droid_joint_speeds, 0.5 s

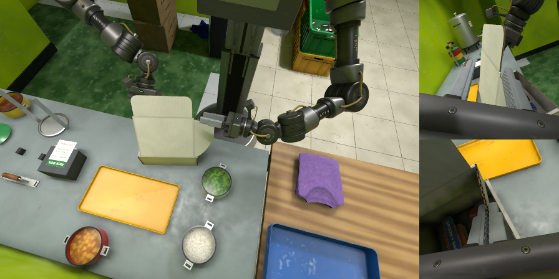R joints 68 54 -106 123 -20 -63 -60, 527 -277 189, 73 3 -69, -1 -100 -6, 3. L joints 41 27 -60 90 -29 26 6, 508 -32 278, 3 -100 0, -81 -3 -59, 40. Torso joints 883. Base. Camera 872 72 850, -45 -10 -89, -27 96 3

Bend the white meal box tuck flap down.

[0.00, 0.00, 0.00, 0.00, 0.00, 0.00, 0.00, 1.00, -0.20, -0.06, 0.03, 0.26, 0.18, -0.42, -0.02, 0.70, 0.000, 0.000, 0.000, 0.000]
